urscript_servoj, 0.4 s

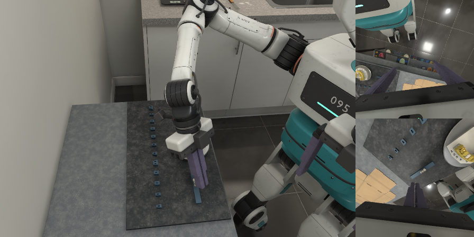R joints 118 37 -123 99 -49 57 115, 462 -92 939, -5 41 -91, -95 -29 -8, 5. L joints 121 39 -82 115 124 -103 82, 322 137 1094, 0 0 -100, 0 100 0, 128. Torso joints 317. Camera 746 226 1584, -38 -61 -70, -86 51 3
servoj([2.0634, 0.6519, -2.1390, 1.7261, -0.8578, 0.9911, 2.0133]) # right
rq_move(246) # right
servoj([2.1136, 0.6826, -1.4372, 2.0151, 2.1697, -1.7955, 1.4312]) # left
rq_move(0) # left
set_torso([0.317])

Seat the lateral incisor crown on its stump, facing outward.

servoj([2.0686, 0.6109, -2.0640, 1.6554, -0.8846, 1.3409, 1.5473]) # right
rq_move(255) # right
